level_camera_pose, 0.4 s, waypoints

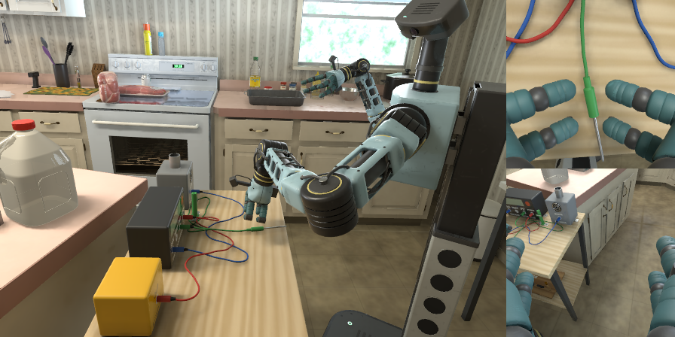R 246 224 1369, -88 36 -32, -33 4 94, 112, tips 19 -66 131, 19 66 131, -19 66 131, -19 -66 131. L 12 523 857, -22 97 9, -3 -10 99, 21, tips 19 18 109, 19 -19 109, -19 -18 109, -19 18 109. Base. Camera 567, 1 39 92, 100 -4 0
R561556592412536468467504594112t500500500i500500500m500500500r500500500 L503631464478597509497490599021t500500500i500500500m500500500r500500500 B500500500

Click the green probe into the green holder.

L507634464479597509480487597021i500499500
